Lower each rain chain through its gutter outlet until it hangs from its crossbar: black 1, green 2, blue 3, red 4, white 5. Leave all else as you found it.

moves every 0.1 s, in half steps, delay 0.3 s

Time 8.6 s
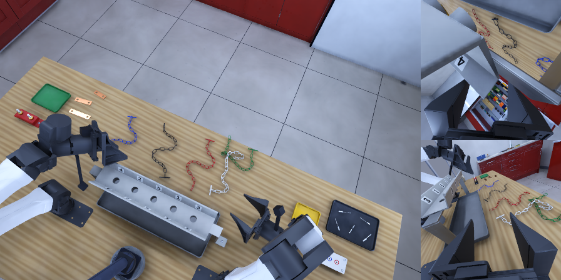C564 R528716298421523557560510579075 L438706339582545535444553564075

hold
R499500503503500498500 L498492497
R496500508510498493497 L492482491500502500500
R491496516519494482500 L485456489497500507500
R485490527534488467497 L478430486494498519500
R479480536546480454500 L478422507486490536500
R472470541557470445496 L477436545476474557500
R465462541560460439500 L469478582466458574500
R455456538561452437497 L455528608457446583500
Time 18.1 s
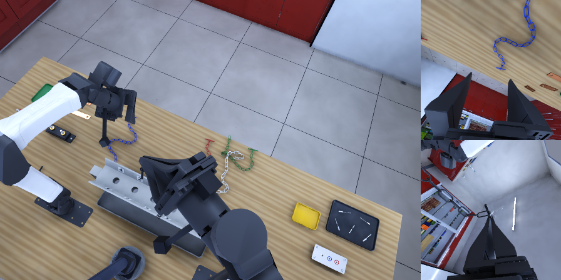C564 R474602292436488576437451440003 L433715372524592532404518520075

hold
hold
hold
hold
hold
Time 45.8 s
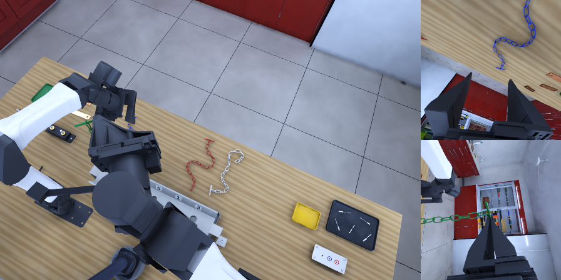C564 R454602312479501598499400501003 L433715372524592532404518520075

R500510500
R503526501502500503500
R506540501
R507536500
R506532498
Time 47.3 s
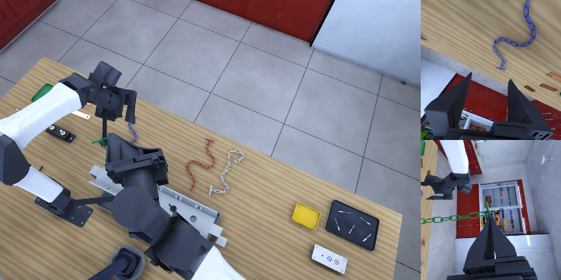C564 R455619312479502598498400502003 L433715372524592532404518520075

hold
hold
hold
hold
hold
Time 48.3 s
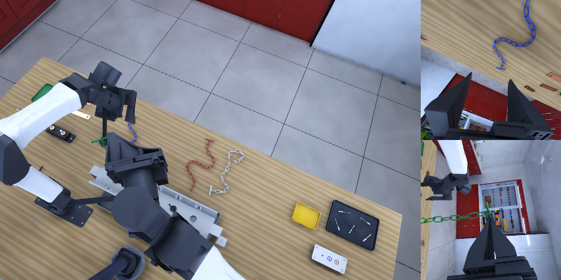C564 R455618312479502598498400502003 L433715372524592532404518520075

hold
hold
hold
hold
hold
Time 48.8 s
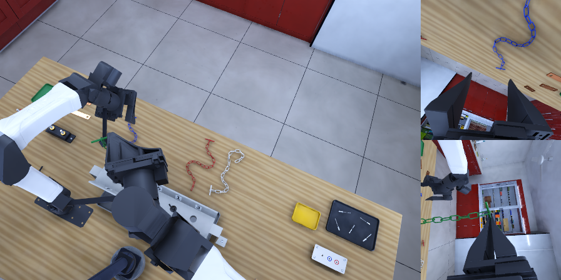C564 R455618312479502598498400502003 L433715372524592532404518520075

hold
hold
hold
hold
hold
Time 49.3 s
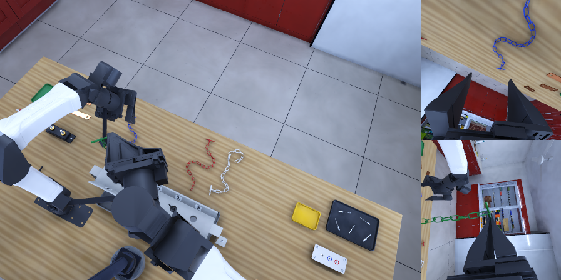C564 R455618312479502598498400502003 L433715372524592532404518520075

hold
hold
hold
hold
hold
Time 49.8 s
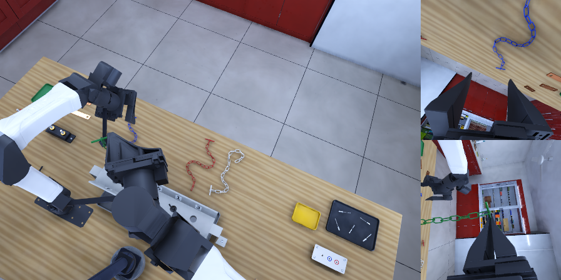C564 R455618312479502598498400502003 L433715372524592532404518520075

hold
hold
hold
hold
hold
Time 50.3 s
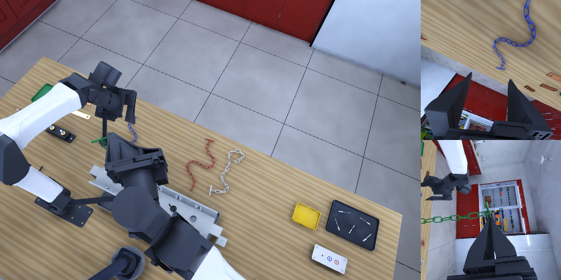C564 R455618312479502598498400502003 L433715372524592532404518520075

hold
hold
hold
R501504502 L502484506501502502500
R500520500 L502470511502510503493
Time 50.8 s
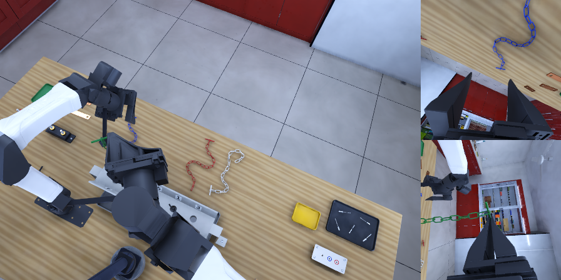C564 R455618312479502598498400502003 L433715372524592532404518520075

R502538499 L503454515501530509500
R502550496 L500452517500552517491
R503562498 L496464519496576522500
R503574501505500507500 L494482519494594526493
R499586506497496499500 L489500520494608526500
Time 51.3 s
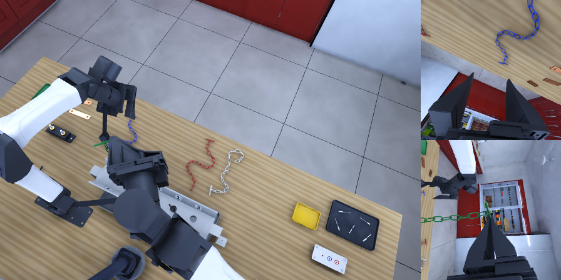C564 R455625312479503598497400503003 L435709376526591533405517528062

R491596508488492493500 L488512518495616525493
R485608510477486484500 L490520517496620519500
R481626508468482478500 L494526519497622514493
R476644507458476470500 L497536524498622508500
R473660506452472465500 L502548528502622503493
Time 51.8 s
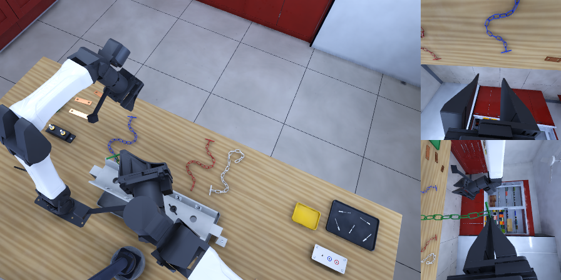C564 R456642313479508598492401506003 L435706383527594521427506568048

R471664503449470464500 L506568530503622498500
R470664499449468464500 L509588530504616492493
R473654492454468468500 L510606529505600489500
R476636490459470472500 L511614527507580488500
R480612489468472478500 L514604524510556486500
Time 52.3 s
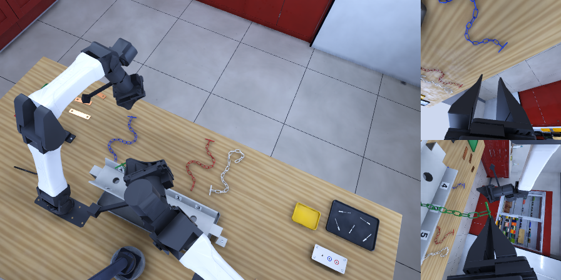C564 R452669317473536589472408529003 L435716388529596499490504599027

R484586491476478482500 L516588523511538488500
R489558491483482490500 L517562522
R493536493 L517540522
hold
R497512495496494498500
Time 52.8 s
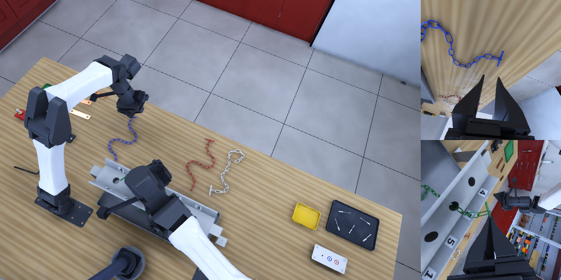C564 R449688317468556576456420540003 L435735389530595489523504597027

L508506509
hold
hold
L504504502
hold
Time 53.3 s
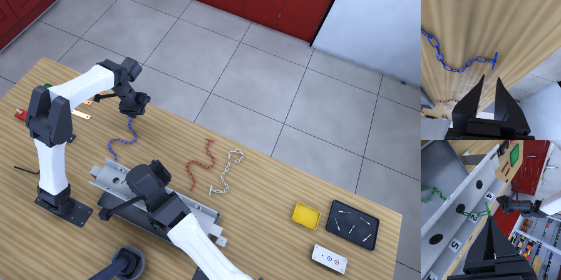C564 R449690317467558574454421541003 L436737391532594491526501597027

hold
hold
hold
hold
hold
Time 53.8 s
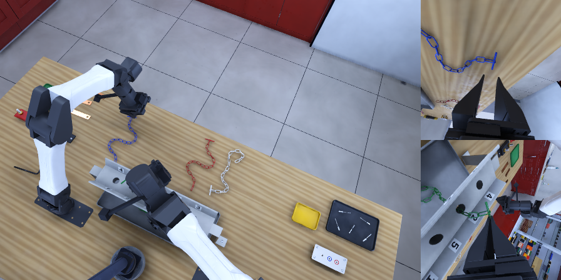C564 R449690317467558574454421541003 L436737392532594491526500597027

hold
hold
hold
hold
hold
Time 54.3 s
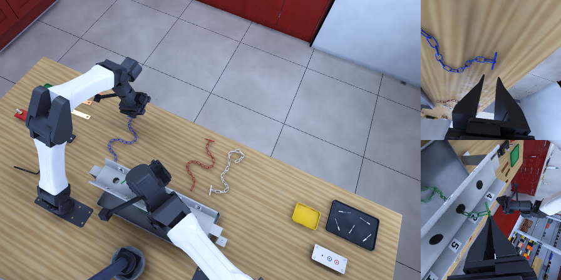C564 R449690317467558574454421541003 L436737392532594491526500597027

hold
hold
hold
hold
R494510502500500500500 L502518503
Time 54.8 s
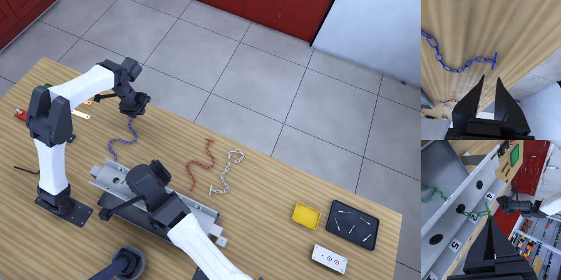C564 R449690317467558574454421541002 L436737392532594491526500597027

R489516505502502503500 L502532503
R489520505 L503544505
R492516506506504505500 L505544507
R495506503 L506536508
R499502503 L507528510504502495488
R502494503 L506518508
L506512508
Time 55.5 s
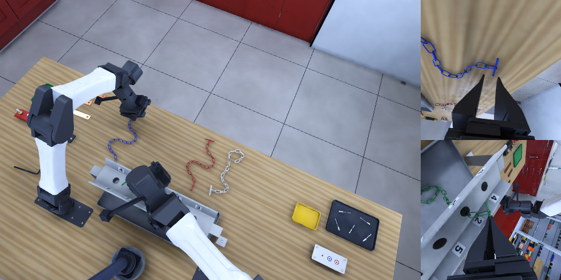C564 R448694316467559573453422541002 L435742391531594490526502597027

L506510508
hold
hold
L506508508503502498485
hold
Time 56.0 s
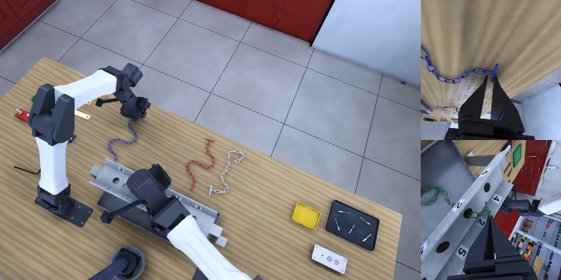C564 R448695316466558575454421540002 L435745391532594490526501597015

hold
hold
hold
hold
hold
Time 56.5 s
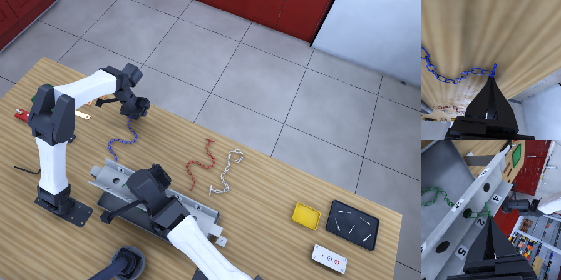C564 R448695316466557575454421540002 L435745391532594490526501597002

hold
hold
hold
hold
hold
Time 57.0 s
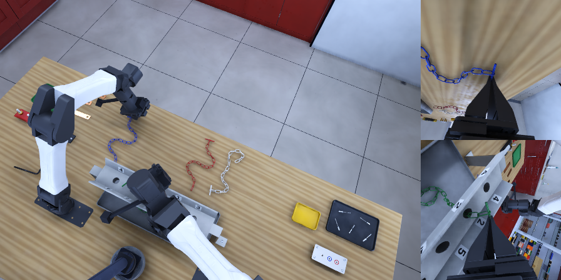C564 R448695316466557575454421540002 L435745391532594490526501597002

hold
hold
R504502502 L503498508
R509510499503502505514 L500486507505500497500
R511514498 L499460503508500494500
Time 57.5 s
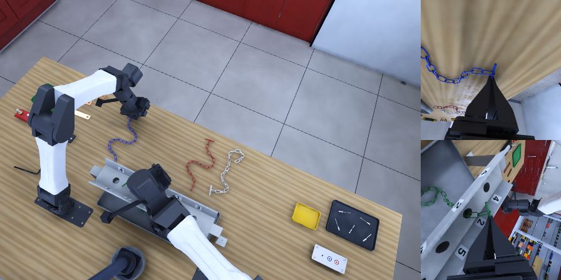C564 R448695316466557575454421540002 L435745391532594490526501597002

R509510499 L499430498514500493500
L498394489521498488500
R499492503 L496368481524498486500
R501484494502500503500 L493346468531496481500
R507472486501498502500 L491332458536494475500
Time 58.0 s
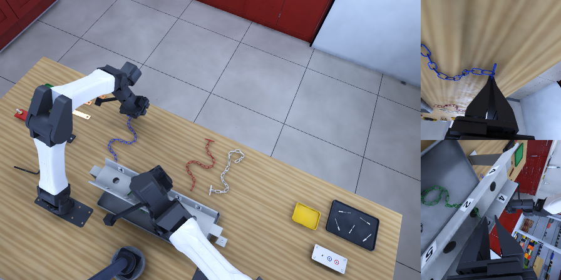C564 R450698315467558575454421541016 L435741392534594493526498597002

R526450482499500498500 L491326444543492471500
R555432484493502490511 L495324436548492465500
R597438500485508481500 L503322430554494458500
R637462513473512470500 L509318428558496453500
R669504521462516463500 L515316427558498451500
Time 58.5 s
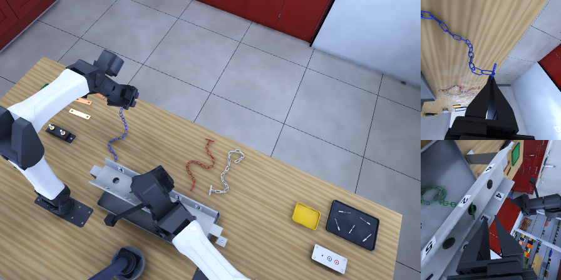C564 R451693314466555577457419539016 L434709386548586517522469593002

R680536515453514459500 L519314424556502450500
R675564509448512463500 L522316422550506449500
R664576502447510468500 L527320419544510451500
R654584499448508477500 L535324416539516451500
R646588497453508484500 L542330413536520454500
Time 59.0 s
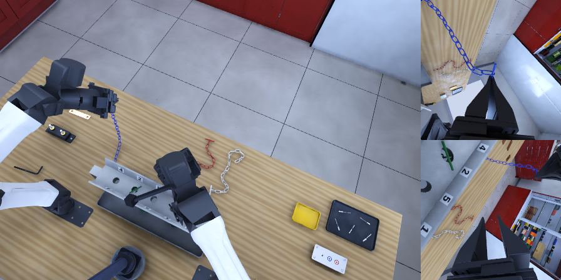C564 R474682322482563576455426550027 L435678371567562541511438577002

R638594496457506490500 L548336411530524455500
R625596495462504494500 L550338410527526455500
R608596499470502499500 L553338408525528454500
R589592502477500501500 L556338408522528451500
R568576507482498502500 L558338412518530452500
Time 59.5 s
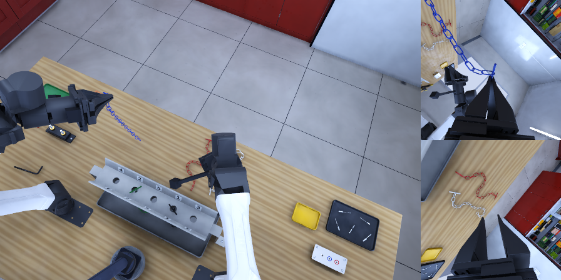C564 R506696326502583556455451574027 L442648353586530541500419559002

R552556513492498503500 L560342413515530451500
R536536514497496502500 L568356412512532453500
R523520513 L578376405508534458500
R510508510503496501500 L585402401504536466500
L589424396502538472500
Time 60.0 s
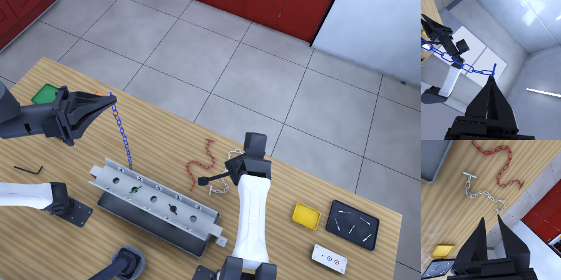C564 R524713326505591540459465584027 L454621334598502520491414550002

L593446391500538478500
R499498506 L596464389499536484500
L593472391498534487500
R499498503501498502500 L586474395498532489500
L576474405498528489500
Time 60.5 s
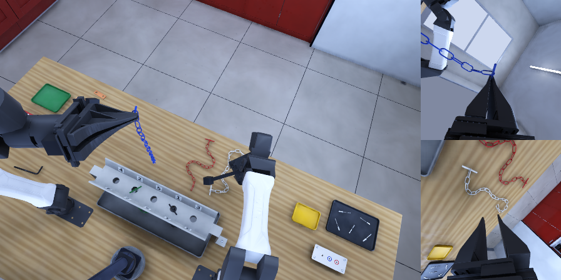C564 R527715327505592540458466584027 L470606314599485495490414551002

L567474413498524489500
L556478426499520491500
L546480440497516492500
L532482454497512492500
L522484468
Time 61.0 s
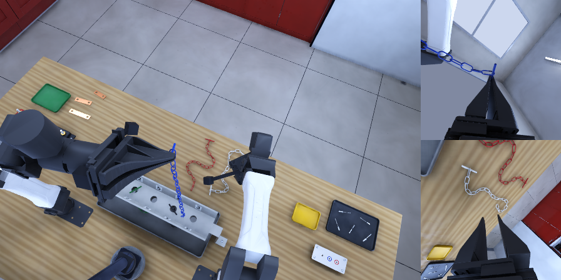C564 R527715327505592540459466584027 L487604295595483476498415552002

L513486479498506494500
hold
hold
hold
hold
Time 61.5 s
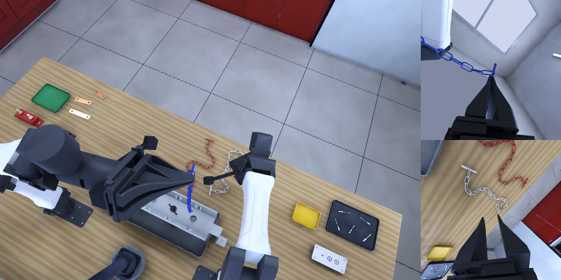C564 R527715327505592540459466584027 L494604286593481469500415552002

hold
hold
hold
hold
hold
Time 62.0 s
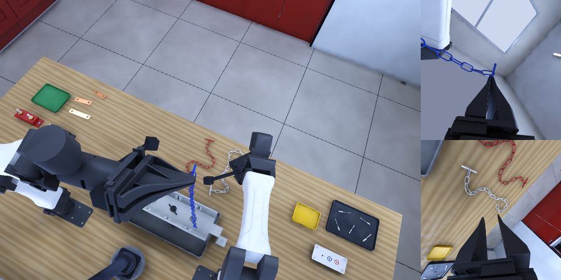C564 R527715327505592540459466584027 L494603286593481469500415552002

hold
hold
hold
hold
hold
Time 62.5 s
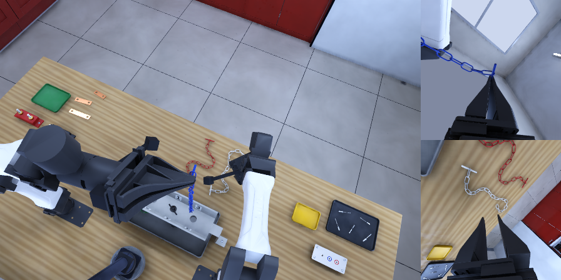C564 R527715327505592540459465584027 L494603286593481469500415552002

hold
hold
hold
hold
hold
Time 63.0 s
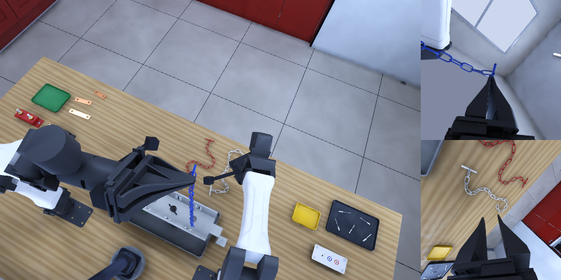C564 R527715327505592540459465584027 L494603286593481469500415552002

hold
hold
hold
hold
hold
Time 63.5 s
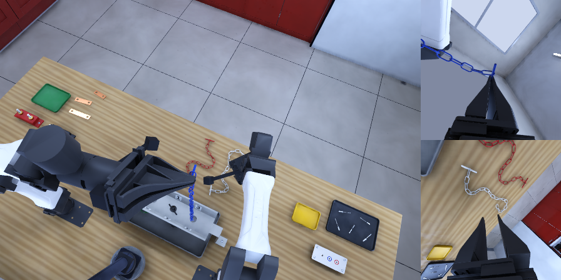C564 R527715327505592540459465584027 L494603286593481469500415552002

hold
hold
hold
hold
hold
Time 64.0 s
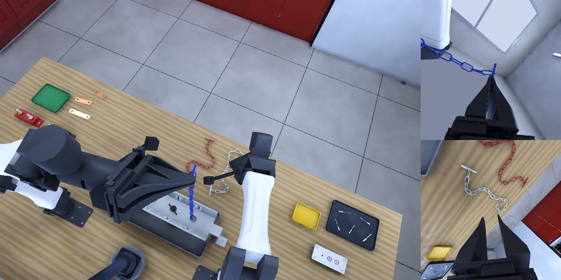C564 R527715327505592540459465584027 L494603286593481469500415552002

hold
L499498503498500497500
L500508507
L501516509498498497500
L501518509
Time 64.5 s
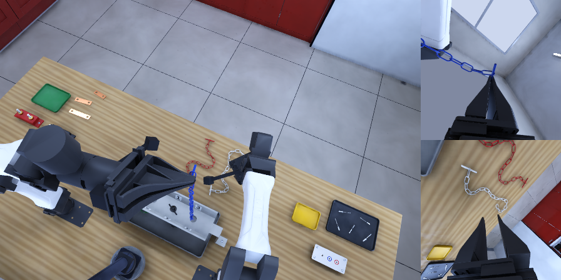C564 R527715327505592540459465584027 L494603286593481469500415552002

L500514507
L498510508
L499510506497500492500
L499508506
L499510503497500492500
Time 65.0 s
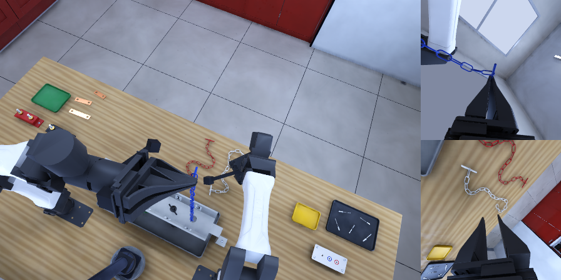C564 R527715327505592540459465584027 L495609287594483470501415552002

L499508503
L497500502
hold
L496486501
hold
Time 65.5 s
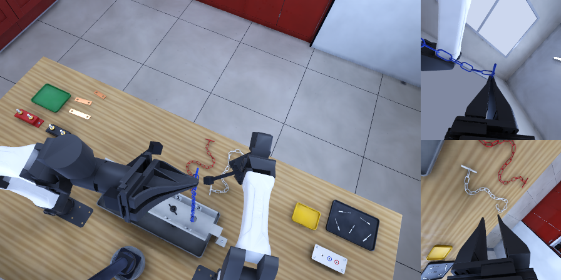C564 R527715328505592540459465584027 L496614288594483471501415552002

L496488498498500494500
hold
hold
hold
L497486502
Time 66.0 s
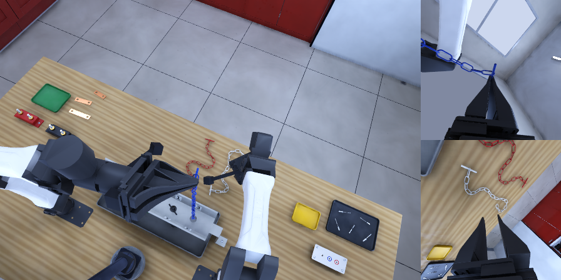C564 R527715328505592540459465584027 L496615289594482471500415553002

hold
hold
hold
hold
hold
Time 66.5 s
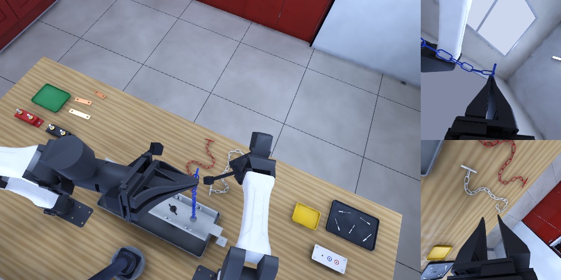C564 R527715328505592540459465584027 L496615288594482471500415553002

hold
L497502502
L495516503
L495536503
L497548502
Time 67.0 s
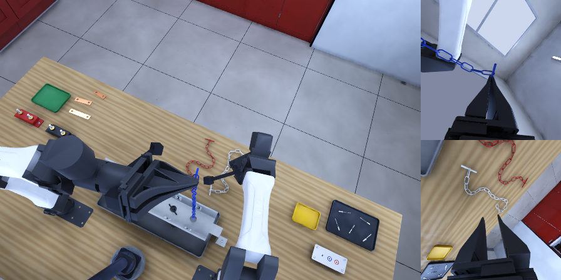C564 R527715328505592540459465584027 L496615288594482471500415553002

R497500502 L499560503
L501570502498500494500
L507586500501496509500
L513600498504490527500
L519620499507480549500
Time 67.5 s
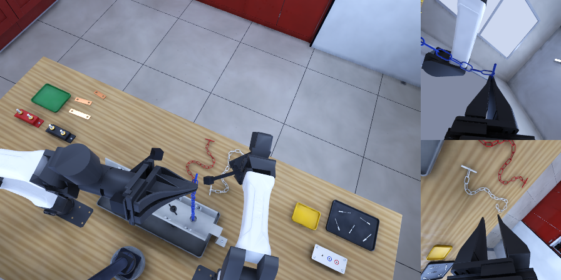C564 R527715328505592540459465584027 L496625289595484471502415552002

L526648502511472570500
L525676505515462589500
L518690509519454599500
L510700515523448601500
L503704522525444601500
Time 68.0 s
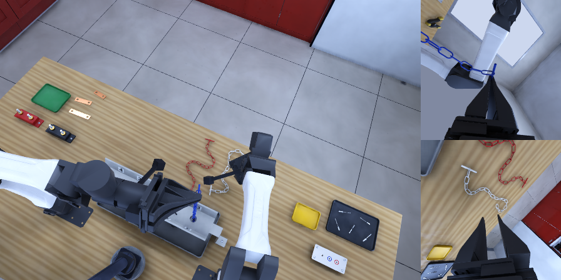C564 R527715328505592540459465584027 L500645286597504476515415550002

L494696526528444595500
L483676528529448585500
L474646530526454570500
L470614530521462556500
L470576527517472539500
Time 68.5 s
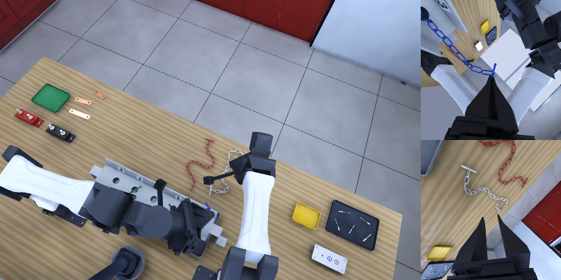C564 R527715328505592540459465584027 L508672284587549499543424548002

L474548525
L479524519507488514500
L485512513
hold
hold
